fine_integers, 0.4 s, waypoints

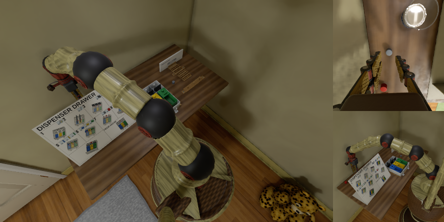R 779 208 78, 3 4 -100, -100 -1 -3, 34. Base. Camera 31 151 860, 36 -33 -87, -66 -75 1
77934,20765,7778,-21988,21685,99,3395,0,0,0

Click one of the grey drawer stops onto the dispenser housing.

77917,20390,3504,-21956,21650,75,3397,13,9,0
